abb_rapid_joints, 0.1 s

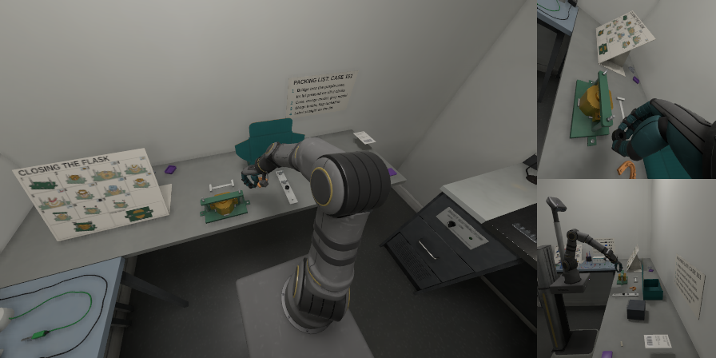R joints 32 13 29 117 41 33 -80, 477 53 154, 0 0 -100, 72 69 0, 13, tips 12 25 104, 18 53 105, 3 50 105. Torso joints 584. Base. Camera 14 134 704, 63 -21 -74, -32 -95 0
MoveAbsJ [31.6,12.6,28.7,116.7,40.9,33.0,-79.9], vmax, fine, tool0;
g_MoveTo 13.4;
Set_thumb [12.5,25.2,104.3];
Set_index [17.9,52.5,105.3];
Set_middle [3.1,49.8,105.2];
Set_torso [584.0];
Set_base [0.0,0.0,0.0];

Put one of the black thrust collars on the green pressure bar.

MoveAbsJ [18.1,14.9,29.1,112.0,31.6,27.3,-61.0], vmax, fine, tool0;
g_MoveTo 0.0;
Set_thumb [13.5,35.2,101.3];
Set_index [16.9,44.5,102.3];
Set_middle [4.1,46.8,103.2];
